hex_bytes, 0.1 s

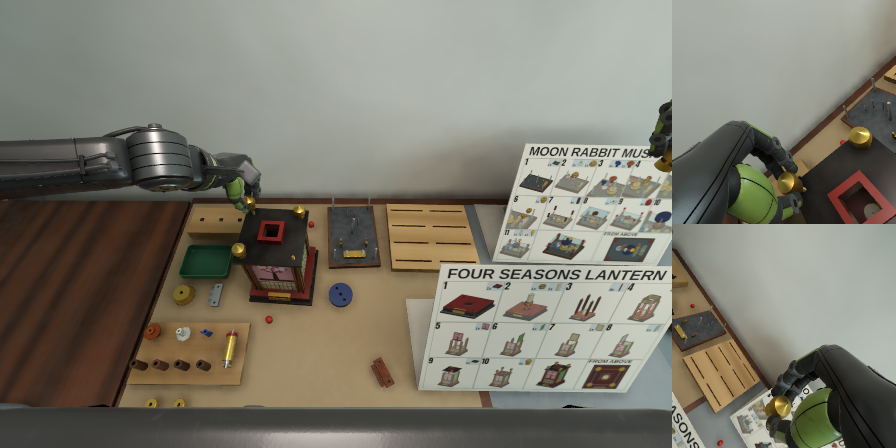R 395 225 258, 0 100 0, -40 0 92, 18, tips 15 28 124, 24 61 126, 6 61 126, -10 43 56, -22 42 51. L -174 443 368, 5 100 0, -18 0 -98, 18, tips 15 -28 125, 24 -60 126, 6 -61 125, -10 -43 56, -22 -42 51. Base. Head 0 55. Camera 680, 0 82 57, 100 0 0

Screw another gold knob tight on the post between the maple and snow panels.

800800800800800800F748008008008008008008008008008008008008008008007FC7F4826800800800F7E800800800800800800800800800800800800800800800800800800800800
